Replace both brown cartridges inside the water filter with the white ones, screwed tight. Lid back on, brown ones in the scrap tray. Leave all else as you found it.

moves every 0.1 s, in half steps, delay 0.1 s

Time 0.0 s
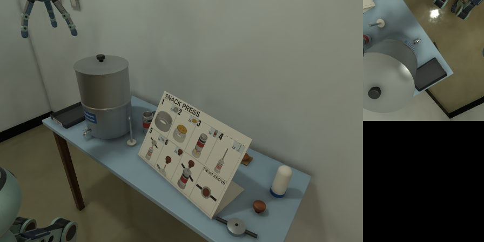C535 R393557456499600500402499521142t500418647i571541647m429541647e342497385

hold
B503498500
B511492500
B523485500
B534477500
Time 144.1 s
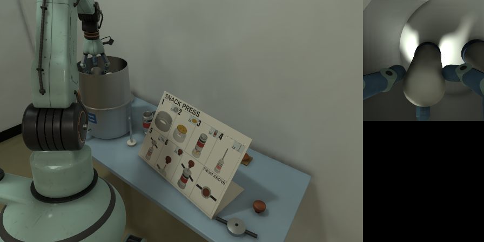C535 R406613504494600505533506406050t500466646i529517646m472515646e424514423

hold
R500498500500496500500
R500490500502470499500
R500484500503440498500m499501500
R500486500506414495500i501501500
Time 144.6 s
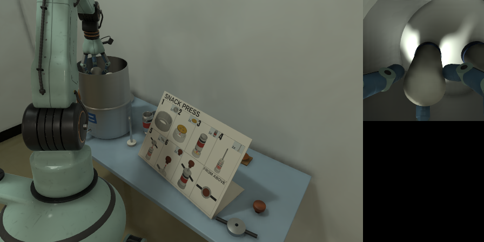C535 R406612504494600505548507412050t500466646i529516646m472516646e424514422

R500492500506402495500t500499500m498501500
R500496500506396495500
R500500500506394495500m499501500
R502500499508394494500
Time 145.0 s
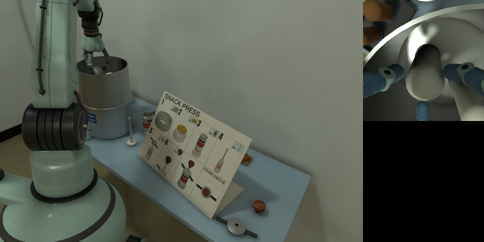C535 R406610504493600505594508467053t500465646i530517646m470517646e424513422

R502500499508396494500
R500502500505396494500
R500508500505398494500
R500512500506408495500
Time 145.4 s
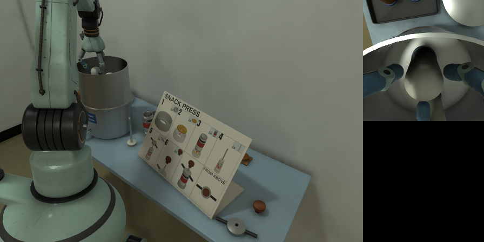C535 R406611504493600505589504545054t500465646i530517646m470517646e424514422

R500514500505426496500t500506500i496498500m504498500
R500510500503456498500t500512500i491495500m509495500
Ri491495500m509495500
R500500500500498500500t500503498i495497498m505497498
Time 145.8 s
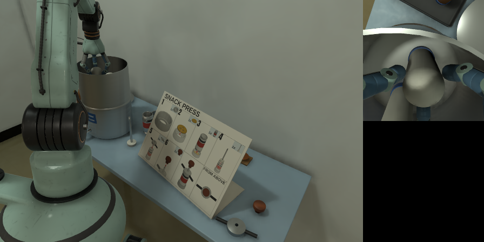C535 R406613504493600505561500579045t500471647i526516647m473516647e424514422

Rt500514493i482489491m520489491
R500502503t500525487i470482481m532482481
R498500501500506500500t500528486i467481479m534480478
R500498500498532501500
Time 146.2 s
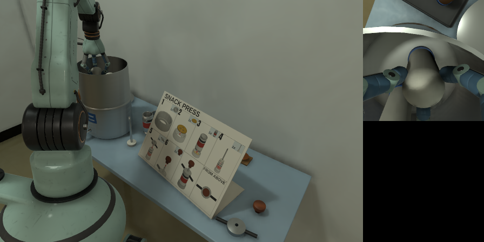C535 R406613504493600505561501579042t500472646i525515645m474515646e424514423

R500498500496564505500
R500498500495590506500
R500498500495604506500
R498498501493610508500
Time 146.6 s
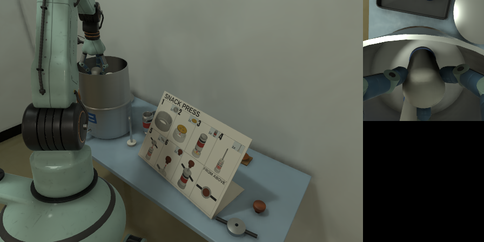C535 R406613504493600505593504537042t500472646i525514645m475515645e424514423

R498498501493612508500
R500498500493612508500
R498498501491610509500i467484481m530478480
R500498503493600508500i464487481m528478481
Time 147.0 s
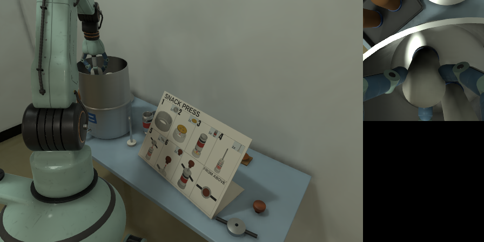C535 R406613503494600506590508457042t500471646i529509645m479518645e424514422

R500500503494582505500i461493481m523472481
R501498502495550504500i461499482m520465481
Ri462504483m518461480
R499498498497508500500i462507484m517458479
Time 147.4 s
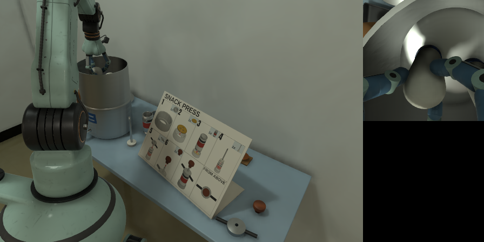C535 R406613504492600506561509421041t500473645i528500643m485527644e424514422

Rt501526487i462509484m515456479
Rt501526487i461511484m514454479
R499498498497510500500t501526487i461513484m513453478
R499498498496538501500t501526487i460514484
R500498497492564503500t501526487i460516484
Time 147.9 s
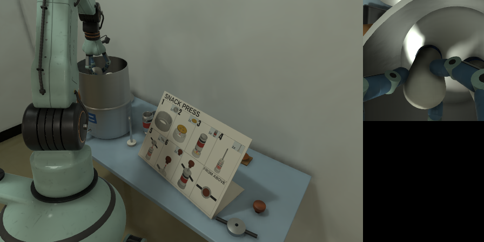C535 R406613504493600506557509419041t500473645i528500643m486527643e424514423

R498498494494550502500t501526486
R497496492496524501500t501525487
Rt502525487
Rt502525487m508448480
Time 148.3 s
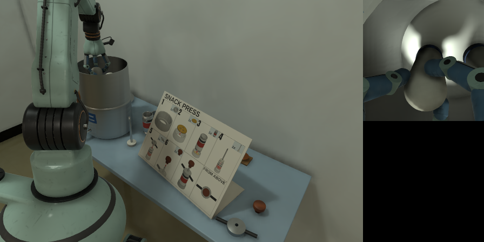C535 R407614505493600506534508406040t500475645i525495642m491531642e424514423

Rt501519491i468512488m512457483
Rt500507497i489502497m509485494
Rt500499500i501501500m499501500
Rt500497500i504502500m497502500
R496496495500502500500t500496500i504505501m495503500
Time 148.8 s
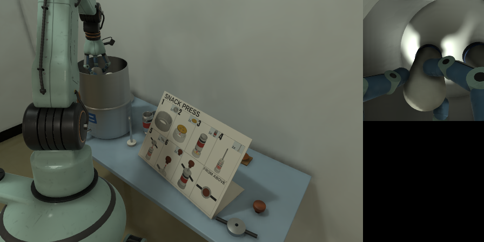C535 R407614504493600505533507406043t500472645i527493641m491531642e424514423

Rt500494501i507512503m487497503
Rt500493501i505519504m486491504
Rt500496501i502524504m489492503
R500498500i499515503m492491502
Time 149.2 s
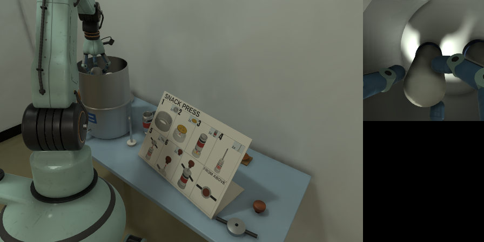C535 R406613504493600505532507406053t500465646i534507645m478527645e424514423

R502480499i497506501m494493501
R502458496
R513436488499500498500
R528422474m498499500
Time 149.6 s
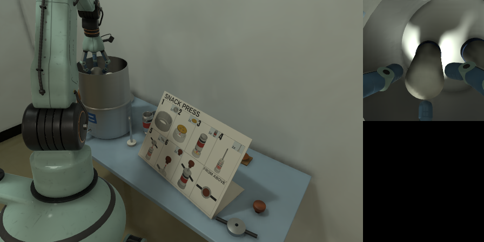C535 R407607503493600505532507406054t500465646i531518647m471519646e425512419

R549430455499500498500
R566452437498502497500t500499500m498500500
R577472426495502496500
R580488427495500496500i501501500
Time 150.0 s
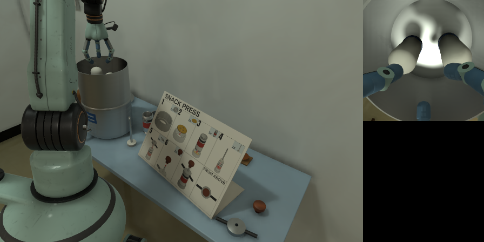C535 R419594493495600504531506405055t500464646i531518647m469518646e429504405

R582496425496500495500
R582496423496502495500t500499500m499500500
R582496423496502495500
R582496425496500495500
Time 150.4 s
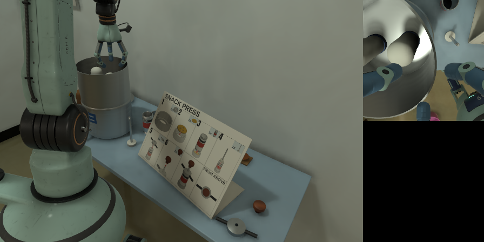C535 R436592476497600503531504405057t500463646i532518647m468518646e431500391

R579496428496500495500
R572496433495500496500i501500500m499501500
R557496449495500496500
R538498467
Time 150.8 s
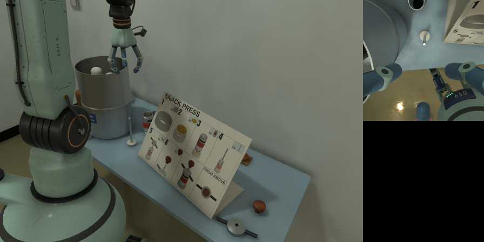C535 R453591461499600501531501405058t500463646i532518647m468518646e430498382

R520500483
hold
hold
hold
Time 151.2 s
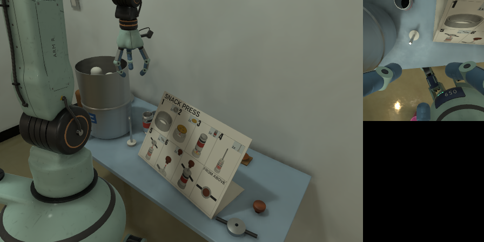C535 R456591458499600500530500405059t500463646i532518647m467519646e430498381

hold
hold
R500502500
hold
hold
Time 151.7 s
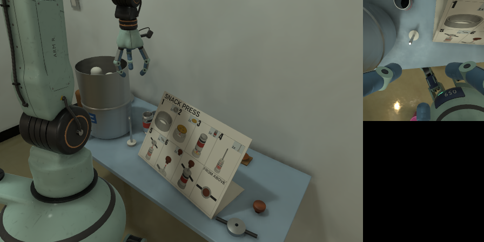C535 R456591458500600500531500405059t500463646i532518647m467519646e430498381

hold
B501502500
B503506500
B507511500
B511516500
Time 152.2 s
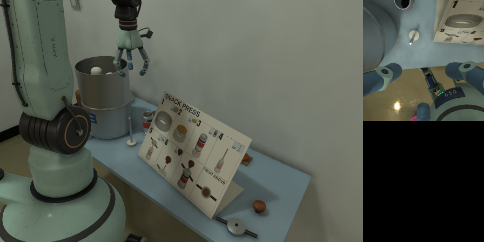C535 R455591459499600500531500405059t500463646i532518647m467519646e428498383

B514521500
B516526500
B519530500
R498500501 B520533500
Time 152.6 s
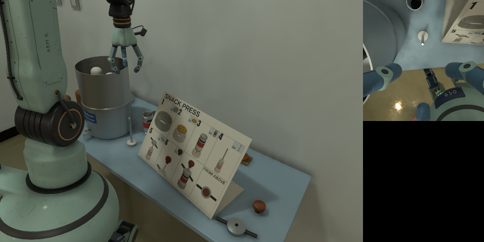C535 R447591467499600500531500405059t500463646i532518647m467519646e418498392

B521535500
B522536500
B523536501
B522535501
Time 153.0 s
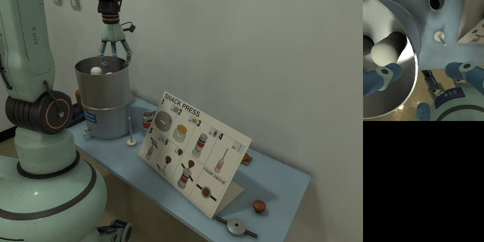C535 R434591480500600500531500405059t500463646i532518647m467519646e405498405

B521533500
B519530500
B517527500
B514523500
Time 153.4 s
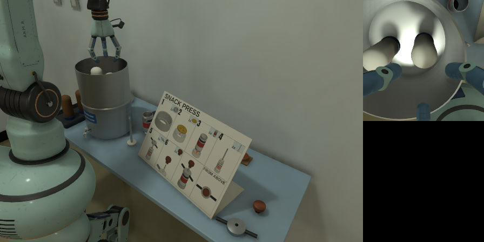C535 R421591492500600500531500405059t500463646i532518647m467519646e394498416

B511518500
B508513500
R502500499 B504507500
hold
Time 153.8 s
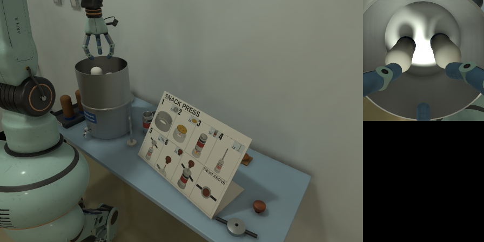C535 R415591498500600500531500405059t500463646i532518647m467519646e389498421

hold
R501482502
R498468514500498500500
R492474543
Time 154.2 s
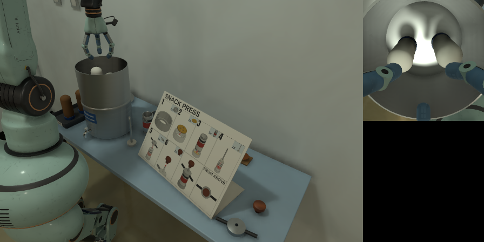C535 R415589498500600500531500405059t500463646i532518647m467519646e389498420

R488494575500496500500t500499500i500501500
R487512598
R486524607500496500500
R485528605500494500500
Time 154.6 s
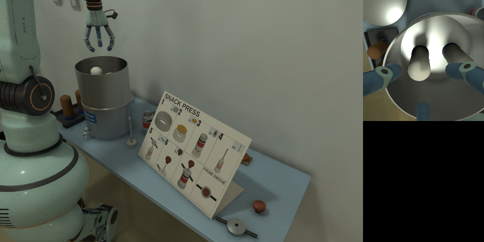C535 R413588515500600499533499406059t500462646i532519647m467519646e393502437

R485530605503494500500i501500500
R484532603503494500500
R485538602503492500500
R487548598503492500500
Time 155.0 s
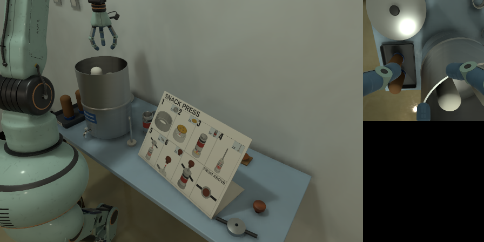C535 R409595537500600499538499407060t500462646i533519647m467519646e395511457

R487560591503494500500t500499500m499501500
R489572580503494500500
R491584569503492500500
R493594555502492499500
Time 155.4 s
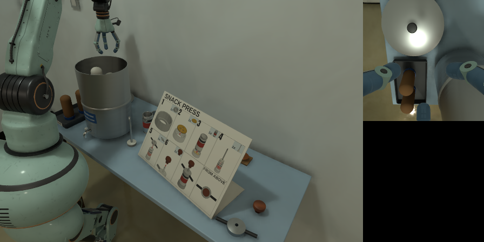C535 R407609556500600499543500410061t500461646i533519647m467519646e396525475

R493600542502494499500t500499500i501501500m499500500
R497604527503494500500
R499608516503494500500
R500610507
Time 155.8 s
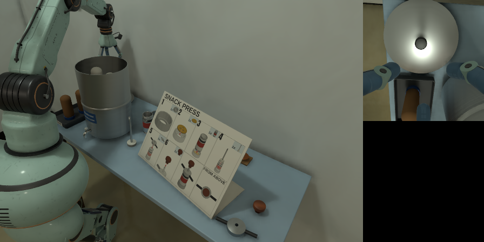C535 R405631564500600500547500412062t500461646i534520647m466520646e397537485

R500610503500496500500
R500604500500494500500
R500594500
R500572500503498500500
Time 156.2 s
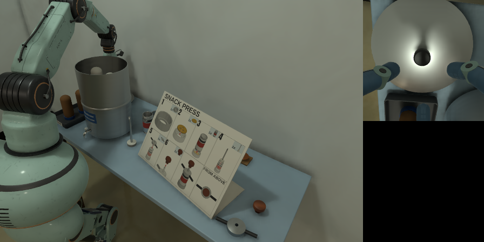C535 R405654565500600499550499413063t500460646i534520647m466520646e397548491

R500548500
R500522500
hold
R500500500
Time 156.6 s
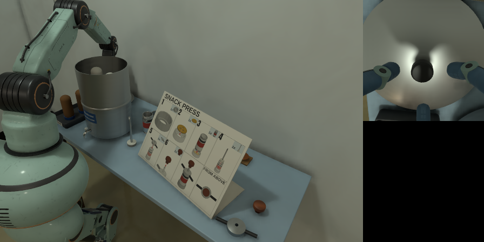C535 R405663565500600500551500414063t500460646i534520647m466520646e398551493

hold
R499502498i499499500m501500500
R499512498t500505500i493496499m506496499
R497524500t500504500i497498500m504498500
R498534501t500506499i492495498m508496498
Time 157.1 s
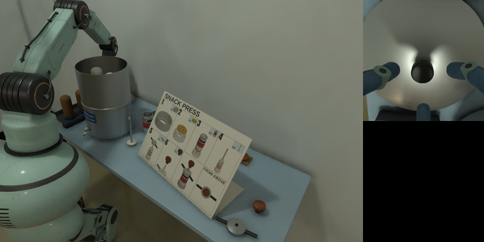C535 R405664564500600500550500414057t500463646i531518646m468518646e397553493

R498536501t500514496i483490494m517490494
R497532500t500503499i496497499m504498499
R497526500t500510498i489494497m511494497
R498516501t500494503i509505504m492505504
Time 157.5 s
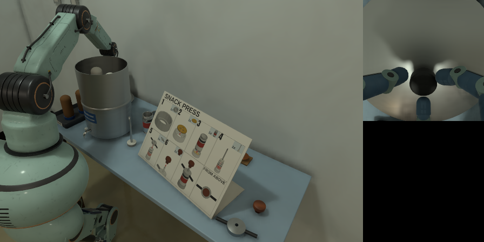C535 R405672564500600500550500414035t500472644i521512644m479512643e397557495

R498506501i508505503
Ri511506503m490505503
Rt500505501i496498501m503498501
Rt500512500i490494500m510494500
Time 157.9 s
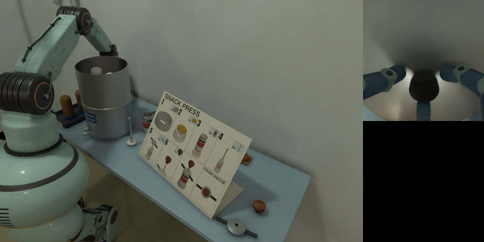C535 R404673565500600500550500414049t500467647i529516647m472516647e397558495

Rt500513500
Rt500504499i496498499m504498499
Rt500511495i485492493m514492493
Rt500520489i474485484m525486484
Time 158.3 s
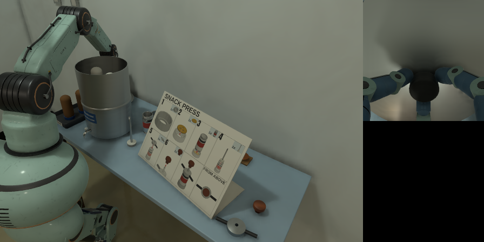C535 R404673565500600500550500414030t500478647i520512647m480511646e397558495

Rt500526486i468482478m531482479
Rm530483479
Rt500525486i469482478m531482478
Ri469482477
Rt500525485i468481476m532482477
Rt500526485m532481476
Ri467481476m533481476
R500498500i467481475
R500496500
hold
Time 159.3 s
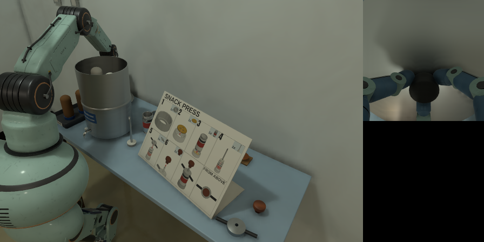C535 R404673565500600500550500414027t500480645i519511646m481511646e397558495

hold
hold
R500480500
R500458500
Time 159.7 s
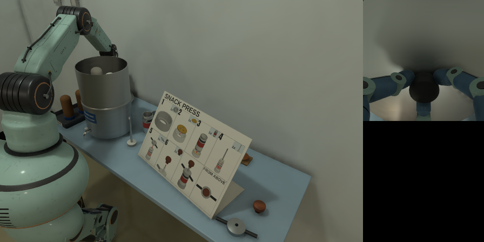C535 R404672565500600500550500414027t500480645i519511646m481511646e397557495

R500430500
R500408497
R500392497
R500390497
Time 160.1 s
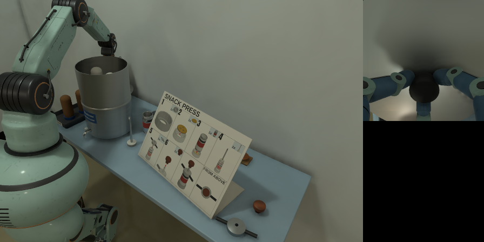C535 R404653564500600501551501414027t500480645i519511646m481511646e397545490

R500388500
R500388500
R500388500
R500390500
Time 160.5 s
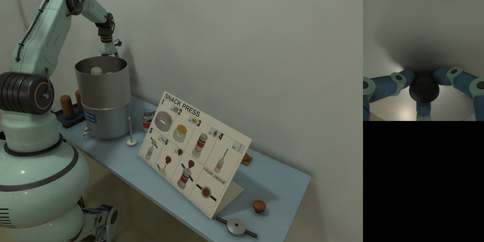C535 R404629564500600501551501414027t500480645i519511646m481511646e396535483

R500390497
R500388497
R502388489
R504394478
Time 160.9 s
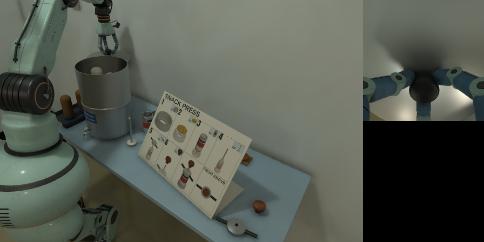C535 R405605563500600501551501414027t500480645i519511646m481511646e395528477

R508400460
R509410441
R512426422
R514446408
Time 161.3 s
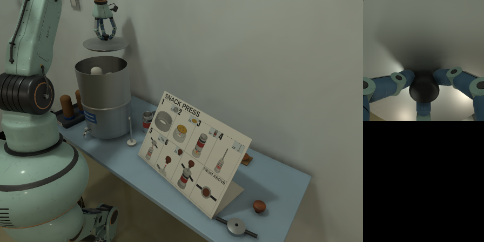C535 R407586551500600501551501414027t500480645i519511646m481511646e395516465

R517470398
R518486393
R517498391
R517504391
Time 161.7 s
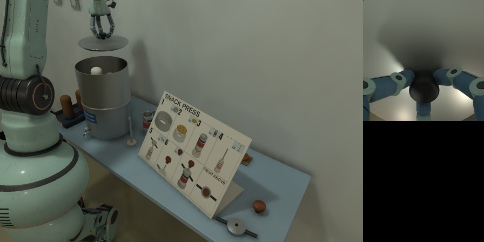C535 R410582529500600501551501414027t500480645i519511646m481511646e394504444

R517506391
R517508391
R516512397
R514516408
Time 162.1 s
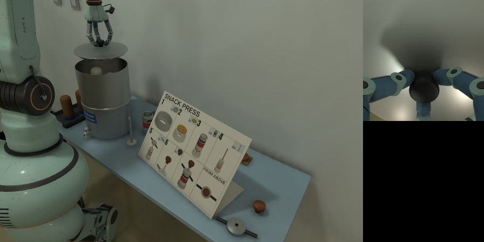C535 R414584505499600501551501414027t500480645i519511646m481511646e390498424

R509524441
R506530474
R502522493
hold
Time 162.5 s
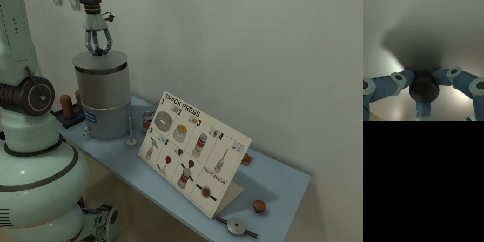C535 R416589497499600501550501414027t500480645i519511646m481511646e388498419

hold
hold
R501508502
R502516503
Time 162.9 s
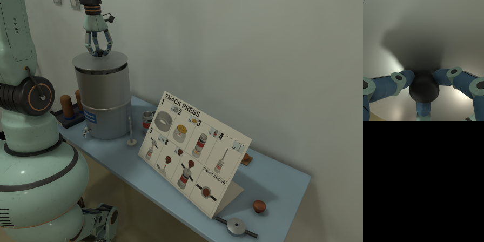C535 R416590497500600500551501414027t500480645i519511646m481511646e388498419

R501518502
R498518501499500498500
R498516501
R500514500500500500500
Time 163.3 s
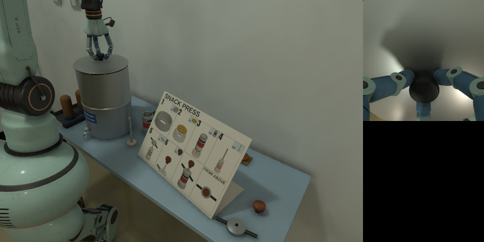C535 R415594498500600500551500414027t500480645i519511646m481511646e389498421

R502508499
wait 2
Rt500513494i481489490m519489490
Rt500499500i499500500m501500500
Rt500498500i502501500m498501500
R500506500t500497500i503502500m497502500
